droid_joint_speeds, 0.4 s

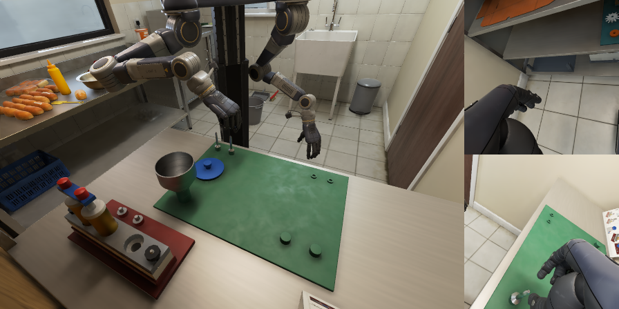R joints 72 70 -97 126 70 -59 8, 359 -125 943, -7 6 -100, 67 74 0, 12, tips 15 27 124, 15 66 125, 6 43 74, -10 40 66, -21 39 60. L joints 17 -34 14 101 26 -48 -42, 217 285 653, -21 0 -98, -98 0 21, 96, tips 15 12 123, 21 -106 124, 4 -106 125, -13 -107 122, -28 -104 102. Torso joints 589. Base. Camera 963 -253 1321, -76 16 -63, 25 97 -6

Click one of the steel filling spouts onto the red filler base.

[0.00, -0.03, -0.04, -0.01, -0.03, 0.02, -0.02, 0.87, 0.000, 0.000, 0.000, 0.000, 0.000, 0.000, 0.000, 0.000, 0.000, 0.000, 0.000, 0.000, 0.000, 0.000, 0.000, 0.00, 0.00, 0.00, 0.00, 0.00, 0.00, 0.00, 0.00, 0.000, 0.000, 0.000, 0.000, 0.000, 0.000, 0.000, 0.000, 0.000, 0.000, 0.000, 0.000, 0.000, 0.000, 0.000, 0.000, 0.000, 0.000, 0.000]
